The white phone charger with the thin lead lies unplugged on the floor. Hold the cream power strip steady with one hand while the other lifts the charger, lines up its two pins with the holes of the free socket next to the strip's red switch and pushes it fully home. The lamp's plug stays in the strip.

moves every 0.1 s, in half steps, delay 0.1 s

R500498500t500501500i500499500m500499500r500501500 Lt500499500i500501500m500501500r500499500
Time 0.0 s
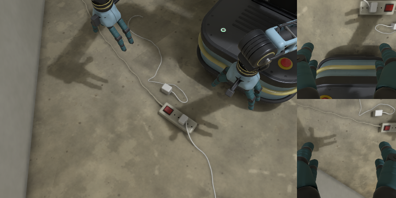C565 R458670394500600500577500436112t519434631i519566631m481566631r481434631e497613460 L555683344500600500423500563111t519566631i519434631m481434631r481566631e625635375

R506498498498500501500t500512500i500488500m500488500r500512500 L500498500501502502500t500495500i500505500m500505500r500495500
R517498496497500502500 L496496498503508505500
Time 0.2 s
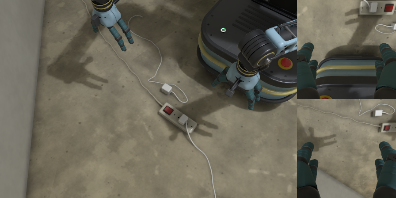C565 R458670394500600500577500436109t519438632i519563632m481563632r481437632e497613460 L555683344500600500423500564111t519564631i519436631m481436631r481565631e625635375

R536498490492498506500t500511500i500489500m500489500r500511500 L492494496507516510500t500495500i500505500m500505500r500495500
R559498484487498509500t500511499i500490499m500490499r500510499 L487492492511526516500t500495500i500505500m500505500r500495500
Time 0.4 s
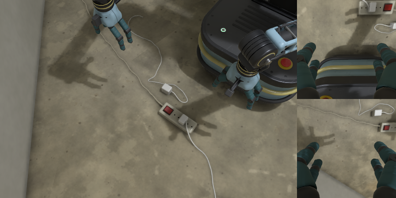C565 R460670393499600498577500437092t519446631i519554632m481554632r481446632e497614461 L555683343498600501425498566105t519561631i519439631m481439631r481561631e625635374

R585498476481496515500t500511500i500490500m500490500r500510500 L482488488514538524500t500495500i500505500m500505500r500495500
R611498467476496519500t500511500i500489500m500489500r500511500 L474484484518552534500t500495500i500504500m500504500r500496500
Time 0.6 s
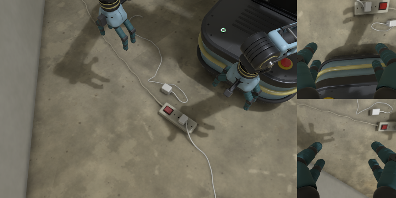C565 R465670391495600494578500437079t519453631i519549631m481549631r481451631e500614464 L553682343493600506432491572099t519557631i519442631m481442631r481558631e626635373

R630496464473494521500t500512500i500489500m500489500r500511500 L468482481518562544500t500496500i500504500m500504500r500496500
R640496460470494520500t500505500i500489500m500489500r500511500e559520547 L464480479518570551500t500496500i500504500m500504500r500496500
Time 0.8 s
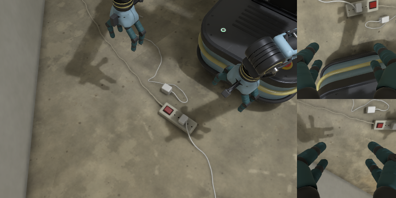C565 R475670388489599487579501438066t519460631i519543631m481543631r481457631e503615468 L551681342484598513446481582094t519554631i519444631m481444631r481556631e627635370

R637496462470494520500t500505500i500496500m500496500r500504500e560522539 L460478477515572557500t500496500i500504500m500504500r500496500
R626496464472494519500t500503500i500495500m500495500r500505500e558524528 L459476475513572564500t500496500i500504500m500504500r500496500
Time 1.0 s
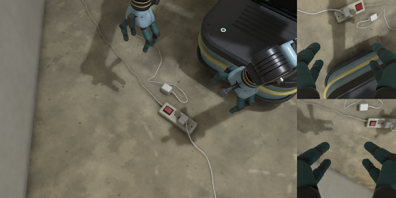C565 R486670385484596479580500440058t519463631i519538631m481538631r481462631e508617472 L547679340474594521466470589089t519552631i519447631m481447631r481553631e628635366

R606496471477494516500t500506499i500493499m500493499r500507499 L459478475509570569500t500496500i500504500m500504500r500496500
R583496477482496512500t500518496i500473494m500473494r500527494 L459478475504568573500t500495500i500504500m500504500r500496500
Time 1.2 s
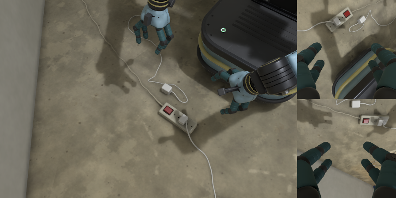C565 R495670382479594472581501441053t519466631i519535631m481535631r481465631e512619474 L543678339463588531490464593084t519550631i519449631m481449631r481551631e629635362

R556498483488498508500t500508499i500488498m500488498r500512498 L459478475499564576500t500495500i500504500m500504500r500496500
R532498490493498505500t500495501i500505501m500505501r500495501 L456478475495560581500t500495500i500504500m500504500r500496500
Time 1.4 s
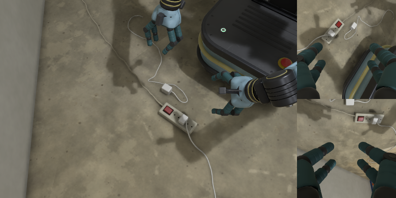C565 R500670381477592469581501441028t519476629i519521629m481521629r481479629e515620474 L540676337453579539515464592079t519547631i519451631m481451631r481549631e629635359

L457478476492554581500t500495500i500504500m500504500r500496500
L460480477490548577500t500495500i500504500m500504500r500496500
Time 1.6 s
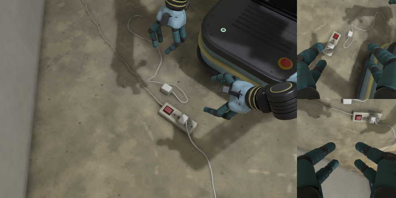C565 R502669380476591467581501442044t519468631i519529631m481529631r481471631e516621474 L536674335443568547537471588074t519544631i519453631m481453631r481547631e629635355

L466482479488538571500t500495500i500504500m500504500r500495500
Ri500502500m500502500r500498500 L471486483489530561500t500495500i500504500m500504500r500495500
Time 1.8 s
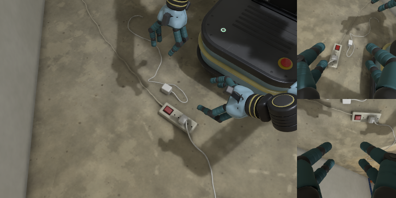C565 R502669380476591467581500442050t519466631i519533631m481533631r481467631e516621474 L534673334438560551549479584070t519541631i519455631m481455631r481545631e628634354

L479490488491520547500t500495500i500504500m500504500r500495500
L484492491492514535500t500495500i500504500m500504500r500495500
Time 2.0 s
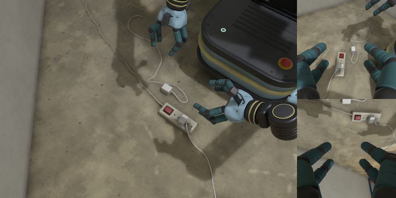C565 R502669380476591467582500442051t519466631i519534631m481534631r481466631e516620474 L531671333432549555560493580064t519538631i519457631m481457631r481542631e626634351

L492494496495508521500t500495500i500505500m500505500r500495500
L496496498t500495500i500505500m500505500r500495500
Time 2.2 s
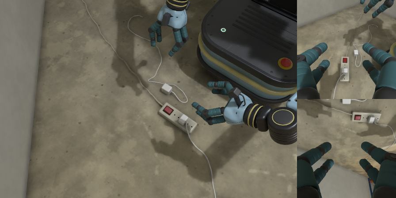C565 R502670380476591467582500442051t519466631i519534631m481534631r481466631e516620474 L530671332431545556563499578058t519535631i519460631m481460631r481539631e625633351

Lt500495500i500505500m500505500r500495500
Lt500495500i500505500m500505500r500495500
